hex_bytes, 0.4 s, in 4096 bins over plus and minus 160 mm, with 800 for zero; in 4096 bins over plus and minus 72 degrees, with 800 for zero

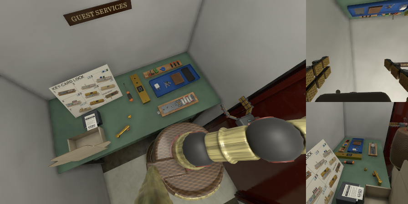R 490 772 334, -33 7 94, -94 -2 -33, 132. Base. Camera 1049, -1 92 39, 100 1 0

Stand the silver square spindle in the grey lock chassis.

A1D7F2828800800800000800800800
